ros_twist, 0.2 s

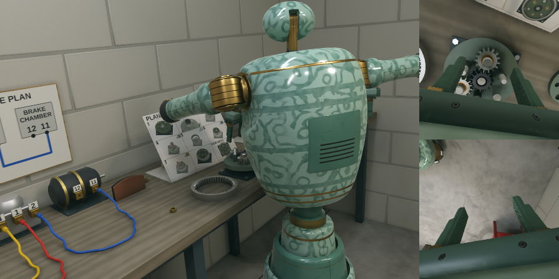R 354 -579 152, -1 0 -100, 80 -59 -1, 72. L 383 98 143, 17 9 -98, 52 -85 1, 72. Base. Camera -945 634 557, 91 -29 -28, -33 -94 -9

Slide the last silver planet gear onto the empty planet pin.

right_twist: {linear: {x: -0.002, y: -0.020, z: 0.002}, angular: {x: 0.03, y: 0.00, z: 0.13}}
right_gripper: {position: 0.072}
left_twist: {linear: {x: 0.000, y: 0.000, z: 0.000}, angular: {x: 0.00, y: 0.00, z: 0.00}}
left_gripper: {position: 0.072}
cmd_vel: {linear: {x: 0.000, y: 0.000}, angular: {z: 0.00}}
